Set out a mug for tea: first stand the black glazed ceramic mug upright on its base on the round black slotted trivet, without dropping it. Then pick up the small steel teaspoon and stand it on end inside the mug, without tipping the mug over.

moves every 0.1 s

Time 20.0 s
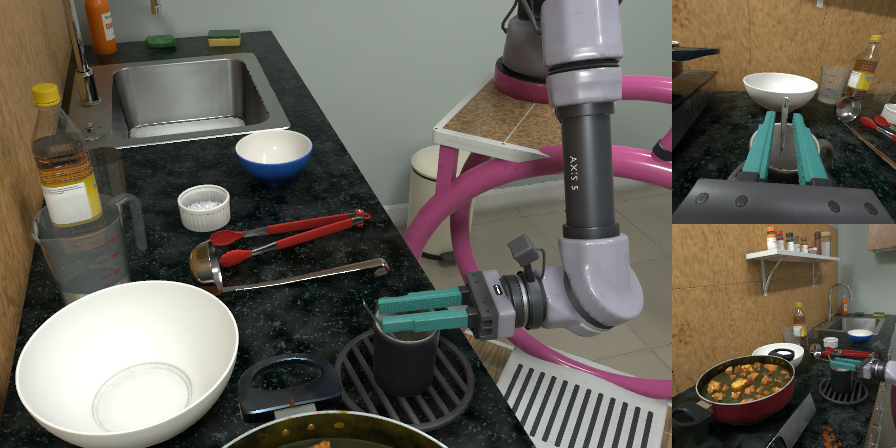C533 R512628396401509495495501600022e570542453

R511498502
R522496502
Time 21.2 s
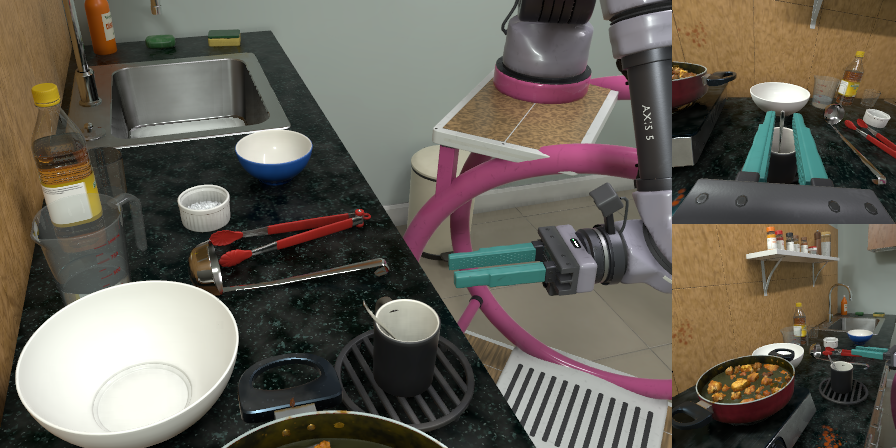C533 R531612397401509495495501600022e582528455

hold
hold
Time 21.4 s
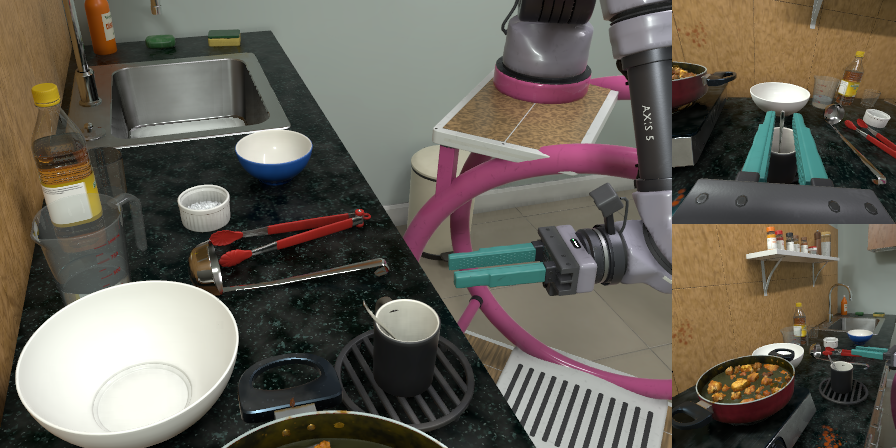C533 R531612397401509495495501600022e582528455

hold
hold
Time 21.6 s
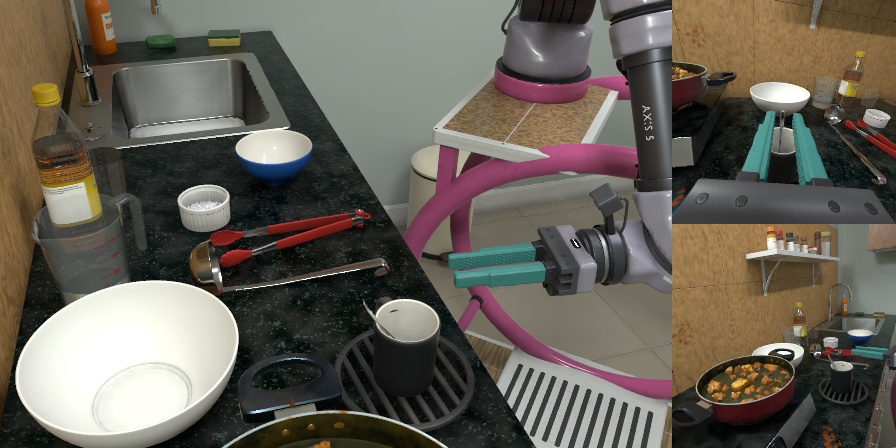C533 R531612397401509495495501600022e582528455

hold
hold
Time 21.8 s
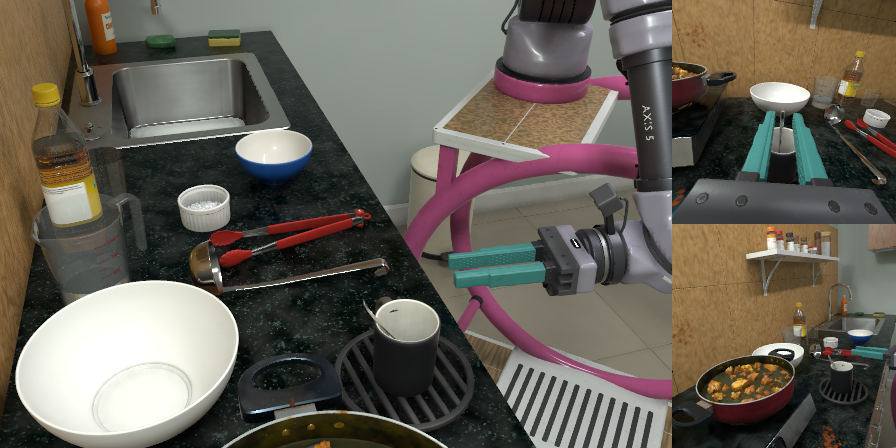C533 R531612397401509495495501600022e582528455

done
